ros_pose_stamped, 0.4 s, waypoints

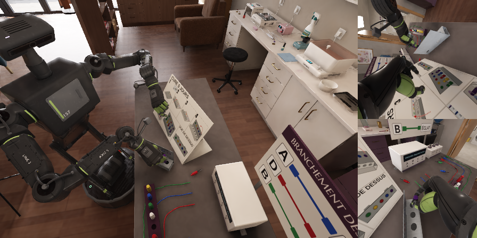R 568 33 114, 21 45 -87, 90 -43 0, 2, tips 15 34 124, 16 58 126, 6 45 63, -10 43 56, -22 42 51. L 461 243 178, 53 22 -82, -37 93 0, 24, tips 15 -20 124, 15 -74 126, 7 -43 74, -10 -40 66, -21 -39 59. Base. Camera 804 -276 842, -29 58 -76, 89 45 0
right_pose: {position: {x: 0.5677, y: 0.0330, z: 0.1143}, orientation: {x: -0.817, y: -0.517, z: -0.215, w: 0.138}}
right_gripper: {position: 0.0024}
right_thumb: {thumb_x: 0.0152, thumb_y: 0.0342, thumb_z: 0.1240}
right_index: {index_x: 0.0158, index_y: 0.0581, index_z: 0.1256}
right_middle: {middle_x: 0.0064, middle_y: 0.0451, middle_z: 0.0626}
right_ring: {ring_x: -0.0097, ring_y: 0.0434, ring_z: 0.0555}
right_little: {little_x: -0.0220, little_y: 0.0418, little_z: 0.0505}
left_pose: {position: {x: 0.4606, y: 0.2426, z: 0.1777}, orientation: {x: -0.182, y: 0.937, z: 0.059, w: 0.292}}
left_gripper: {position: 0.0241}
left_thumb: {thumb_x: 0.0148, thumb_y: -0.0196, thumb_z: 0.1242}
left_index: {index_x: 0.0153, index_y: -0.0742, index_z: 0.1255}
left_middle: {middle_x: 0.0066, middle_y: -0.0432, middle_z: 0.0743}
left_ring: {ring_x: -0.0098, ring_y: -0.0404, ring_z: 0.0658}
left_little: {little_x: -0.0210, little_y: -0.0387, little_z: 0.0593}
base: {forward: 0.0000, left: 0.0000, turn_left: 0.000}

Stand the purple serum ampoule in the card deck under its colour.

right_pose: {position: {x: 0.5732, y: 0.0351, z: 0.1094}, orientation: {x: -0.820, y: -0.510, z: -0.203, w: 0.162}}
right_gripper: {position: 0.0000}
right_thumb: {thumb_x: 0.0162, thumb_y: 0.0467, thumb_z: 0.1203}
right_index: {index_x: 0.0178, index_y: 0.0459, index_z: 0.1215}
right_middle: {middle_x: 0.0063, middle_y: 0.0451, middle_z: 0.0624}
right_ring: {ring_x: -0.0098, ring_y: 0.0436, ring_z: 0.0554}
right_little: {little_x: -0.0216, little_y: 0.0418, little_z: 0.0509}
left_pose: {position: {x: 0.4606, y: 0.2426, z: 0.1777}, orientation: {x: -0.181, y: 0.937, z: 0.060, w: 0.292}}
left_gripper: {position: 0.0242}
left_thumb: {thumb_x: 0.0150, thumb_y: -0.0198, thumb_z: 0.1243}
left_middle: {middle_x: 0.0065, middle_y: -0.0433, middle_z: 0.0736}
left_ring: {ring_x: -0.0098, ring_y: -0.0404, ring_z: 0.0659}
left_little: {little_x: -0.0206, little_y: -0.0387, little_z: 0.0593}
